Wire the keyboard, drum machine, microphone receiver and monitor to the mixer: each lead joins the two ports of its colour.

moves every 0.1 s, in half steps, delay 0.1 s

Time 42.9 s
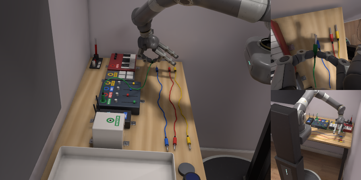C532 R529673603527595516592480466006t500482658i530626656m500512660r470626656e548556517

hold
R492488477495504502500
R483476450488510505500
R478466431482514508500
R476462422479518509500
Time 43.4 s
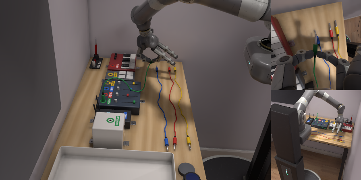C532 R526669593524597507590480461006t500482658i530626656m500512660r470626656e550550515

R475460414476520510500
R474460409476518510500
R477462406478518511500
R480466406480518512500
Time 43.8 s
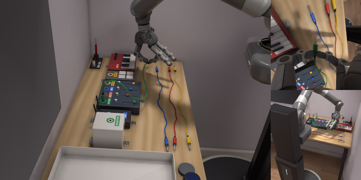C532 R521661576517598491586481453006t500482658i530626656m500512660r470626656e555537513

R483468405480518512500
R484468403479518514500
R484470403481516515500
R486472404482516513500
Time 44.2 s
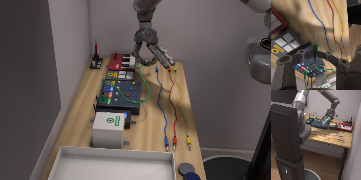C532 R516653551503596474581482443006t500482658i530626656m500512660r470626656e562525508

R485472401482516513500
R485472401483516516500
R487474400483518516500
R488474403485518515500
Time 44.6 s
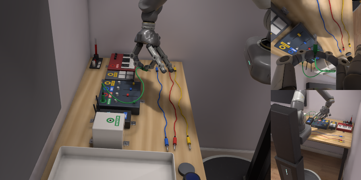C532 R513648531490593464575483436006t500482658i530626656m500512660r470626656e571515504

R486474402485516515500
R486472402484516517500
R488472403486516518500
R489474401488516518500
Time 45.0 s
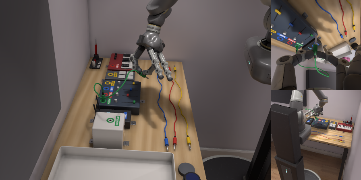C532 R510642509473586456568485428006t500482658i530626656m500512660r470626656e580506499

R487474400488516518500e538474475
R486474402488516518500
R481478404489516517500
R476484410491514518500
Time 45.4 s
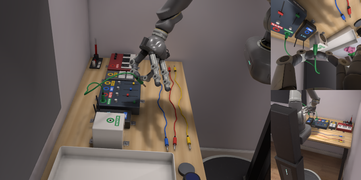C532 R506636486456577454560487421006t500482658i530626656m500512660r470626656e588501494

R467496417492512516500
R458508426492512514500
R449518439495510513500e474534455
R445526450497506510500e467542455
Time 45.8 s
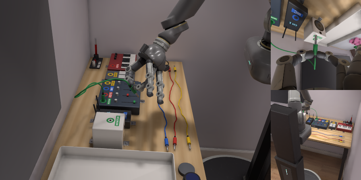C532 R498636468444569454554488416006t500482658i530626656m500512660r470626656e587505486

R443530458496506507500
R444532465496506507500
R453526473
R467518480500502504500
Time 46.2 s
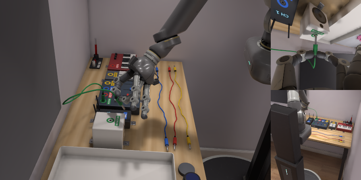C532 R486642459439565455550489414006t500482658i530626656m500512660r470626656e579514479

R482510491
R492504498499500502500
hold
R499498502499500502500
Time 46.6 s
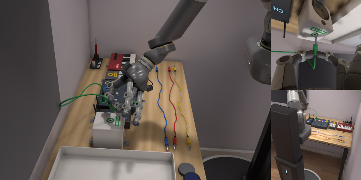C532 R482644457438564456550489414006t500482658i530626656m500512660r470626656e578516478

hold
hold
R489508494494502511500
R476514490489504521500
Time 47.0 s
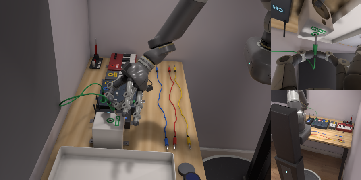C532 R482644457436563455550489414006t500482658i530626656m500512660r470626656e576518477

R476518490492502516500
R483518493
R492514498
R498510499
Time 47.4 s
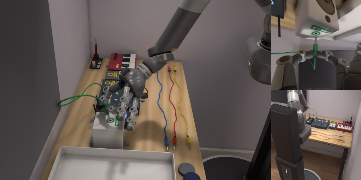C532 R478648455431555453550490414006t500482658i530626656m500512660r470626656e572524475

R500510500
R502510501
R504504502
R506502506
